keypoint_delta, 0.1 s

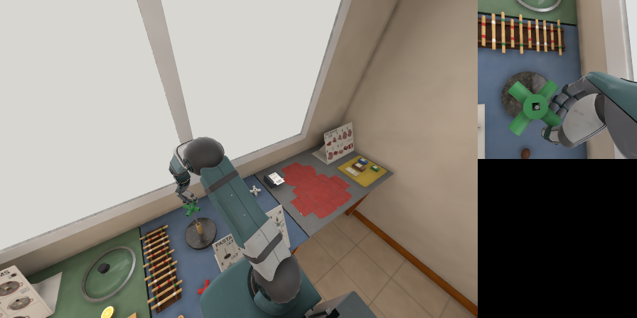R -238 734 474, 58 80 -14, -78 60 19, 22, tips 15 28 124, 24 66 126, 6 65 125. Base. Camera 1054, 0 67 74, 100 0 0

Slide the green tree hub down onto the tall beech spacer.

R500501500496503501503498499t501500500i499499500m500500500 B500500500
